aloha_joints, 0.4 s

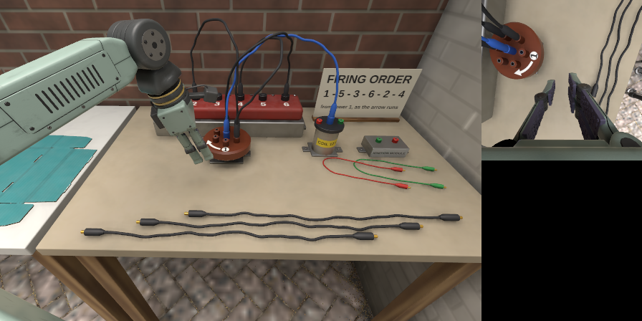R joints -84 113 72 106 55 83 48, 664 122 977, 18 -24 -95, -96 -26 -12, 24. Torso joints 569. Base. Camera 241 5 1308, 76 4 -64, 6 -100 0
[-1.465, 1.975, 1.262, 1.856, 0.960, 1.448, 0.832, 0.20, 0.569, 0.000, 0.000, 0.000]

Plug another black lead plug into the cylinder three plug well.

[-1.482, 1.967, 1.192, 2.114, 1.114, 1.687, 0.754, 0.20, 0.569, 0.000, 0.000, 0.000]
